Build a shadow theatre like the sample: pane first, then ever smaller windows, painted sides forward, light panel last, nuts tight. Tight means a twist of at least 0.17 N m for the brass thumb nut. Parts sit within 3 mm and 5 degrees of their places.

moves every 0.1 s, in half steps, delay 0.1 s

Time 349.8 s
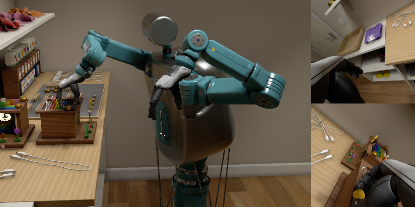C516 R418613633500600500400500497021t516529625i524565625m506565625e433563707 L508590551500600500573500569096t515512623i521394624m504394625e589579570

R501500502500396500500i500503500m500503500e460518588
R500500500499396498500t499499499i500501500m500502500
R500500500499396498500t500502499i500498500m500497500
R498502501499394498500t500503500i500496500m500495500e475546556
R498500501498410501500
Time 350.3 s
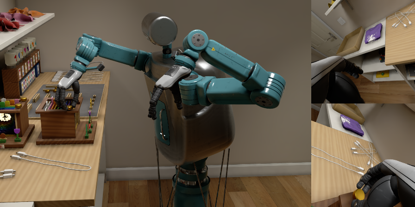C516 R417613634500600500452500412021t515529624i524565625m506565625e424572727 L508590552500600500573500569096t515512623i521394624m504394625e589579570

R500500500498482501500t500503499i500499500m500499499
R502500499500560500500t501512496i499496498m500496497
R502500499502598499500t501518494i499493498m500494497
R501500497500606500500t502515495e528452436
R499498498500608500500t503515495i499493498m500493497
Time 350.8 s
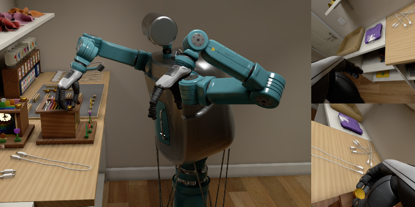C516 R418613634501600500416501446017t514532623i524564625m506564624e427567720 L508590552500600500573500569096t515512623i521394624m504394625e589579570

R499498498501608502500t503511496i499495498m500495498
R499498498501608502500t501504499i500499499m500498499e546482406
R499498498501594502500t500499500i500501500m500501500
R500498500501522502500t500499500i500502500m500502500
R498500501501442502500t500499500i500502500m500502500
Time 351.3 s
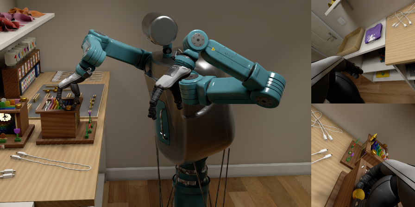C516 R418613633501600500401501516020t513530624i524565625m506566625e435563702 L509590551500600500573500569096t515512623i521394624m504394625e589579570

R499498503500402500500e460506584
R499500503500394500500
R500500500500392500500i500499500e463528589
R500500500500392500500t501499501i500500501m500499501
R498500501499396498500i500498501m500497501
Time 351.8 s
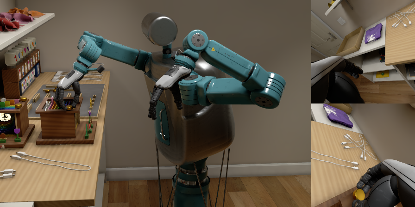C516 R418613634500600501429501429022t514529624i524566625m506566625e426569724 L508590552500600500573500569096t515512623i521394624m504394625e589579570

R498500501497406499500t501499501i500497501m500496501e482542539
R498500501497474499500t501502500i499500500m500499500
R502500499500554500500t501509498i499498499m500498498
R502500499501598502500t502515496i499495498m500495497
R502500499501608502500
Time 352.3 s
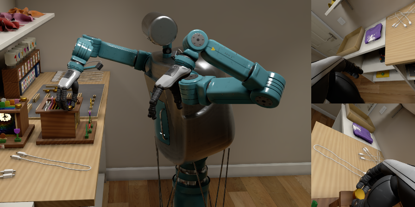C516 R418613634500600500422501437018t515532624i524564625m507565625e426569724 L508590552500600500573500569096t515512623i521394624m504394625e589579570

R500498500500608500500t502513496i499494498m499493497e537458423
R499498498500608500500t501510497i499495499m499494498
R499498498501606502500t500504499i500498499m500498499
R500498500501596502500t500499500i500501500m501501500
R500498500499528503500t500499500i500502500m501502500
